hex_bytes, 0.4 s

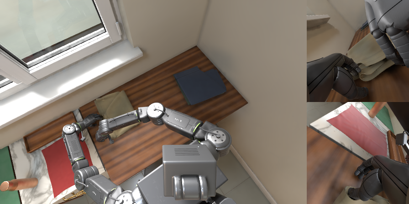R -359 1039 167, 16 99 5, -94 17 -29, 31, tips 12 18 104, 18 62 105, 3 61 105, -11 62 102, -23 63 92. L -429 1042 281, 19 96 20, -64 27 -71, 37, tips 12 -15 105, 18 -64 105, 3 -64 105, -10 -64 102, -24 -66 92. Base. Camera 1068, -5 93 37, 100 5 0

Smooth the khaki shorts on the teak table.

83789C7E97607F68289D68008008008008008008008008008008008008008008007D38B77D27DA7EA7938B4800800800800800800800800800800800800800800800800800800
